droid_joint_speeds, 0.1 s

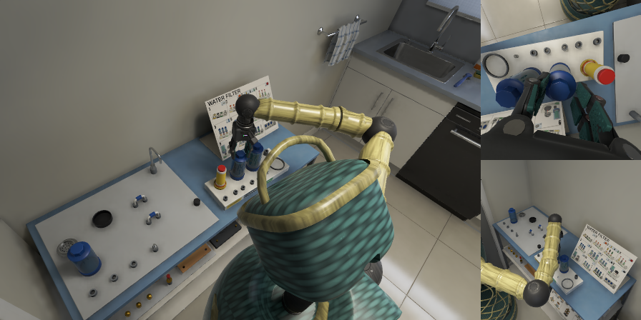R joints 101 57 86 117 98 92 -105, 648 -237 190, 0 0 -100, 24 97 0, 50. Torso joints 553. Camera -1 203 986, 56 -39 -73, -46 -88 11

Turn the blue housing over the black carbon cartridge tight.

[0.01, -0.01, -0.01, -0.02, 0.00, 0.01, -1.87, 0.55, -0.001]
